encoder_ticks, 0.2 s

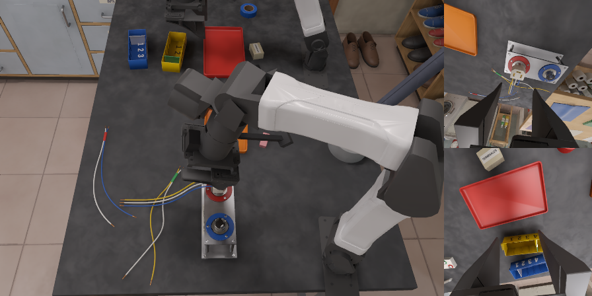R joints 1 27 73 82 90 0, 399 -296 115, -3 -1 -100, -1 100 0, 75. L joints 23 -1 98 69 96 28, 325 187 152, 27 0 -96, -11 99 -3, 60. Camera 332 535 771, -1 -55 -84, -100 -5 4
2056,2351,2881,2979,3075,2050,75,2305,2033,3163,2831,3142,2370,60

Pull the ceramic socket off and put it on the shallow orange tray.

2056,2351,2881,2979,3075,2050,75,2310,2030,3187,2809,3150,2373,51
